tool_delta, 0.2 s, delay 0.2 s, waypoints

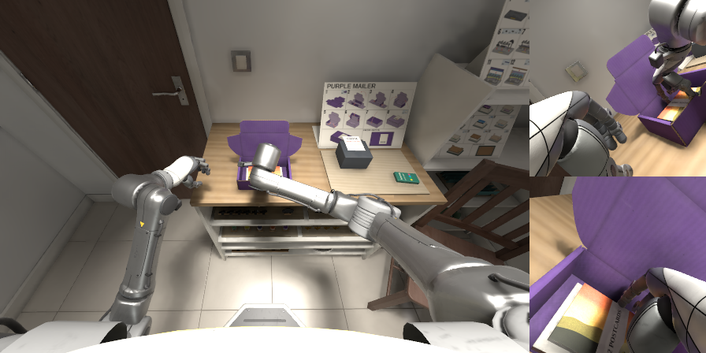R -2 617 536, 0 100 1, 6 -1 100, 52, tips 11 5 134, 19 98 135, 7 49 68, -11 47 60. L -220 517 428, 17 91 39, -37 42 -83, 27, tips 15 -29 134, 25 -72 135, 7 -72 135, -11 -73 132. Base. Head 0 50. Camera 1471, 0 77 64, 100 0 0

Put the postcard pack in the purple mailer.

R500499504500500500502t500499500i500501500m500499501r500499500 L500500500500500500500t500500500i500499500m500500500r500499500 B500500500 E501500
